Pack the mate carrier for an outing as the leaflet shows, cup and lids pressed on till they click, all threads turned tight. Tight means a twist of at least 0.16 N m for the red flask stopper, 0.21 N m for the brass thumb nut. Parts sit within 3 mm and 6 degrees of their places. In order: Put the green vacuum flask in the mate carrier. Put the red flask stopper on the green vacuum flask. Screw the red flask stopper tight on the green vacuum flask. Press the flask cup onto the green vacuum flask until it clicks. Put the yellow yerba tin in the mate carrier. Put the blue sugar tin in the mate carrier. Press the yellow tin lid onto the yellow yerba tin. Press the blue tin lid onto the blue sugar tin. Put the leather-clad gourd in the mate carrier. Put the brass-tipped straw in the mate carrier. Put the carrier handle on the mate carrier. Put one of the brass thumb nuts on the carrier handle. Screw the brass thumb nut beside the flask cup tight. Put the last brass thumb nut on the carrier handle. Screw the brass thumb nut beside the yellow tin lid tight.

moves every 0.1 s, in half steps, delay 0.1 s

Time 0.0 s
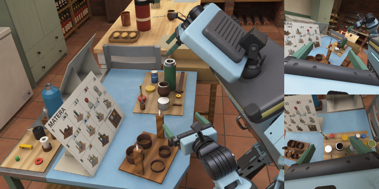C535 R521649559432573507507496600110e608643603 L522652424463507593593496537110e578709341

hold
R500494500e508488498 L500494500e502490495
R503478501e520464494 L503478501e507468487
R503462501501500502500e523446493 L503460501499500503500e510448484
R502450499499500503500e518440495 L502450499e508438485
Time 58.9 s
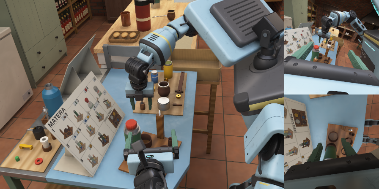C535 R489680485500599517600501499066e546601521 L499635392504507600600496496110e547686316

R538516600517462501506e533510587
R537520598517462501500e537516588
R538522597516464502506e541522586
R538530594516464502500e545532587
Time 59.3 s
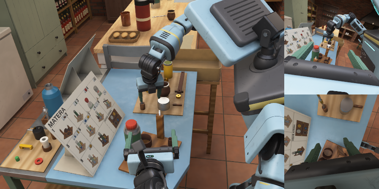C535 R497684505492596527597501524078e552603536 L499635392504507600600496496110e547686316

R536536593516464505506e548538581
R533542587515466507500e552546580
R531550583513466506505e556556578
R530558581512468507500e559568573
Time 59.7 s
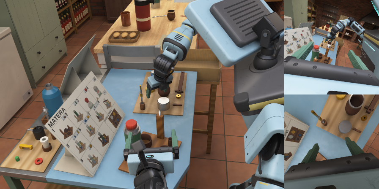C535 R504692525480592534587501550089e563611555 L499635392504507600600496496110e547686316

R530562575509472507505e565574570
R526562564508476506500e562572554
R520558555508480506500e554564541
R516544538506486505500e538540526
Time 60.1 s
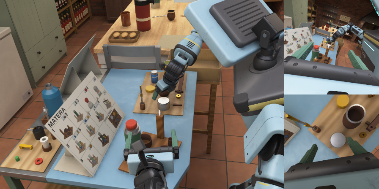C535 R511708542467587536573500568094e580630572 L499636392504507600600495496110e546687316

R508524522503492502500
R504514508
R500504503
hold
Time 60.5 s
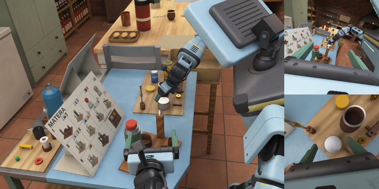C535 R512711545465586536571500571094e582632573 L499636392504507600600496496110e546686316

hold
R500512500
R500526500502500501500e499524502
R499542502e497540500
R499554504e491532498
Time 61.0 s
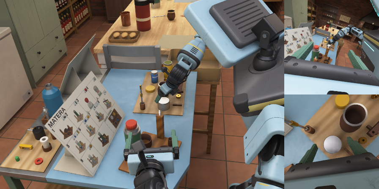C535 R512714545464586536571500570094e582635573 L499636392504507600600496496110e547686316

R502550501
R500530500
R498512499
hold
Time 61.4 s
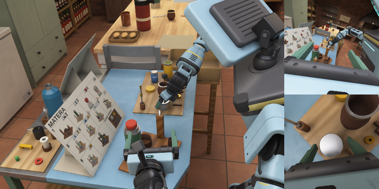C535 R511723546464586536571500570094e580640573 L499636392504507600600496496110e547686316

hold
hold
R502500501500500500462
hold
R500500500
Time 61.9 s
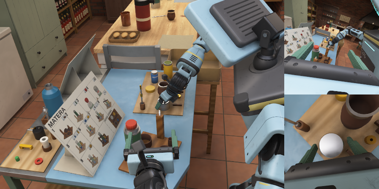C535 R511724546464586536571500570088e580640573 L499636392504507600600496496110e547686316

hold
hold
hold
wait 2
R500488500
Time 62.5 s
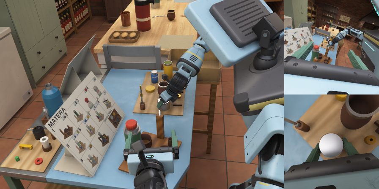C535 R511724546464586536571500570067e580640573 L499636392504507600600496496110e547686316

R498472499
R497448495500494500500
R496428486500486500500
R489418468500478500500e512462502
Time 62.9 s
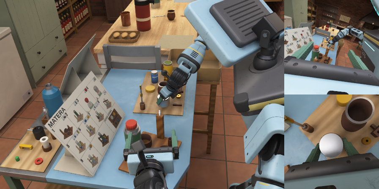C535 R511713544462586534567500574067e583636574 L499636392504507600600496496110e547686316

R482418449500474500500e495456493
R476420437500470500500e484456488
R476424430500468500500
R476428424500464500500
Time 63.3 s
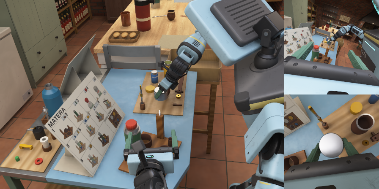C535 R507697533456586527552500586067e582629573 L499636392504507600600496496110e547686316

R474432423498464499500
R472438419497462500500e472464475
R472444414499462502500e467462471
R473450409500462500500e461472469
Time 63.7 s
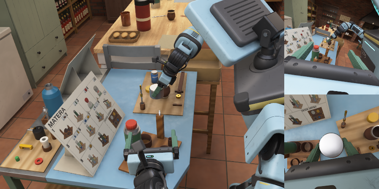C535 R502683515450586513525500597067e576621568 L499636392504507600600495496110e547686316

R472454406500460500500e459474465
R471464405500462500500e454476458
R471466402499462502500e454480455
R470470399497464500500e453482453
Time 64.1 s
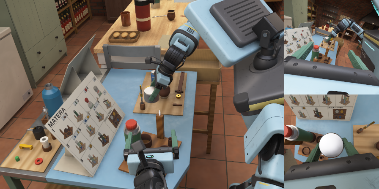C535 R496673494449586498496500600067e567615560 L499636392504507600600496496110e547686316

R472476401498466499500
R472478401500466500500
R472482401499470502500
R474488408499474502500e458496444
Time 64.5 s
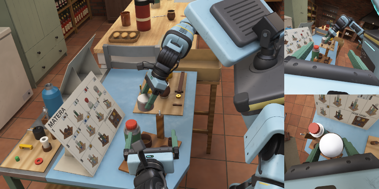C535 R489668472451586485470500595067e556612548 L499636392504507600600496496110e547686316

R478492421499480502500
R484494443499486502500
R491498467500492500500
R497500485
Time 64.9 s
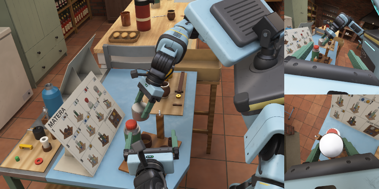C535 R485666456454586478457500590067e547612535 L499636392504507600600496496110e547686316

hold
R500500500
hold
R497500500
R490498500
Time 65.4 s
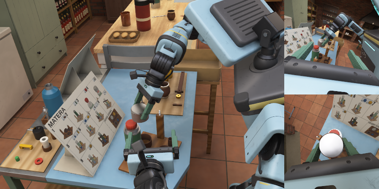C535 R485666455454586478457500590067e547613535 L499636392504507600600496496110e547686316

R480498497
R467498494
R458502492499500502500
R465512495
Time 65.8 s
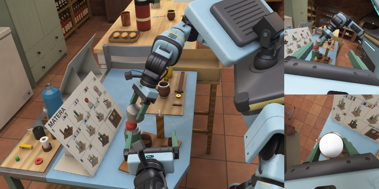C535 R478666454454586477457501590067e544614531 L499636392504507600600496496110e547686316

R481522498
R490526500
R497526500
R501528498
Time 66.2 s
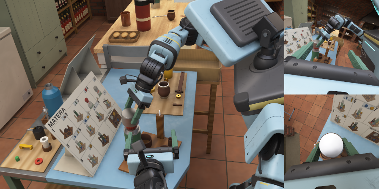C535 R475672454453585477457501590067e543618530 L499636392504507600600496496110e547686316

R501530498
R500530500e497506498
R500528500
R500522500
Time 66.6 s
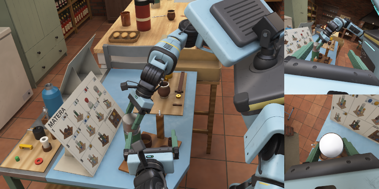C535 R475678454453585477457501590067e542619530 L499636392504507600600496496110e547686316

R500516500
R502510501
hold
hold
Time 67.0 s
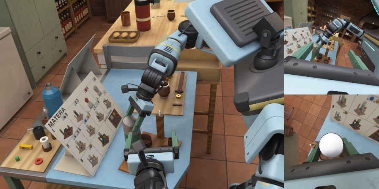C535 R475680454453585477457500590067e542621530 L499636392504507600600496496110e547686316

R500510500
R500514500
R500518500
R500522500
R500528500
R500532500
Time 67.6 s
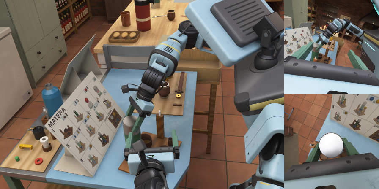C535 R475680454452585477457500590067e542621530 L499636392504507600600496496110e547686316

R501534498
R501536498
R500538500
hold
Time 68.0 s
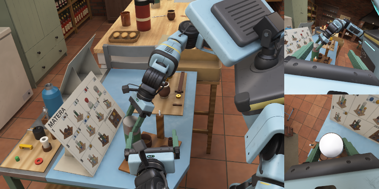C535 R475680454451584477457500590067e542621530 L499636392504507600600496496110e547686316

hold
R500520500
R500506500502500494511
R501502498
R501496498500500497500
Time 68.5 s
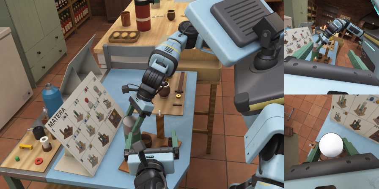C535 R475681454452585477457500590074e541621530 L499636392504507600600496496110e547686316

hold
hold
hold
hold
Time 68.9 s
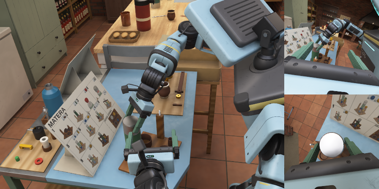C535 R475680454453585477457501590078e541621530 L499635392504507600600496496110e547686316

R500488500
R500472500
R500448503500502500500
R501436511500506500500
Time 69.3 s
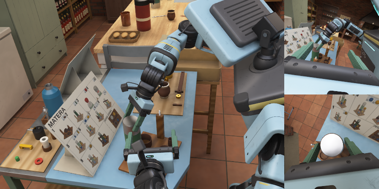C535 R475677454453585477457500590078e542620530 L499635392504507600600496496110e547686316

R509448543500512500500e526466528
R520474577500516500500e539474554
R527498598500520500500
R527514604500522500500
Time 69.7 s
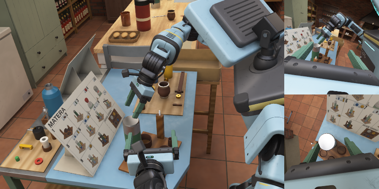C535 R478666465451585482466500594078e550613540 L499636392504507600600496496110e547686316

R527520604501524498500
R529520602501524498500
R529520602500526500500e553506558
R527522604500528500500e554508554
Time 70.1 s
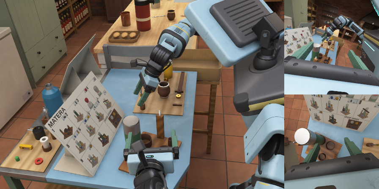C535 R484671489449585491484501599078e561615555 L499636392504507600600496496110e547686316

R529520602500528500500e552512547
R529522602501530498500e555514546
R527518604501530498500e558512543
R529518605501532498503
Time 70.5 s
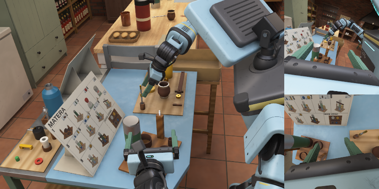C535 R490674509448585501503501600078e570617563 L499636392504507600600496496110e547686316

R530518603500532500500
R530522603500532500500
R530520603503532500500e553518527
R530520603503532500500e551516523
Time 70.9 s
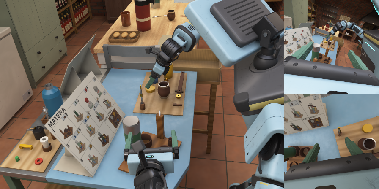C535 R497679535450585515530501595081e586623573 L499636392504507600600496496110e547686316

R530518603500532500500e552518521
R530520603500532500500
R530520603501530498500
R531520602501530498500
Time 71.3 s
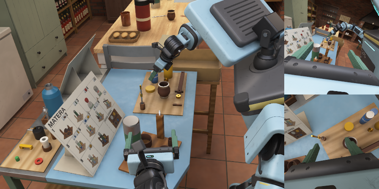C535 R504684558456586527552501585081e597628578 L499636392504507600600496496110e547686316

R531518602502530501500
R531520602502530501503e534514509
R531520602500530500500e528510507
R530518601500528500500e525510504
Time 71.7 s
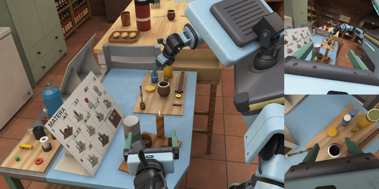C535 R510688578462585535568500573084e604631579 L499636392504507600600496496110e547686316

R531520602501526498500
R531518602503526500500
R531520599502524501500
R531518599500522500500
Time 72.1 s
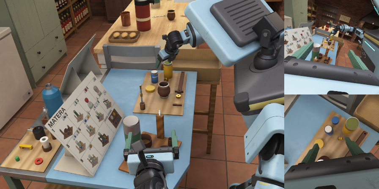C535 R516692601470585543582500557084e608634580 L499636392504507600600496496110e547686316

R529516592501518498500
R523514580501514498500e497500500
R518510558502510501500e494496501
R511506534502506501500e497498500
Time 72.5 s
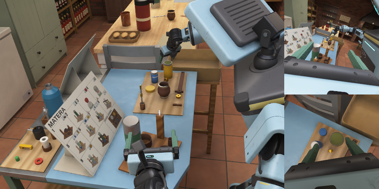C535 R523696621477586546589500545084e609635580 L499636392504507600600496496110e547686316

R506502515e497500500
R500500503500502500500e501502498
hold
hold
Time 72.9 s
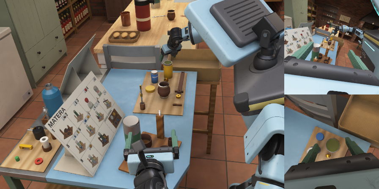C535 R524696625478585547591500542084e609635580 L499635392504507600600496496110e547686316

R499514502
R499530504
R498550506
R498560506
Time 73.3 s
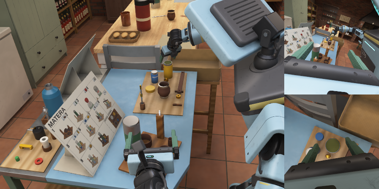C535 R524700626478585547591500542084e608636580 L499636392504507600600496496110e547686316

R500552503
R500536500
R500518500
hold
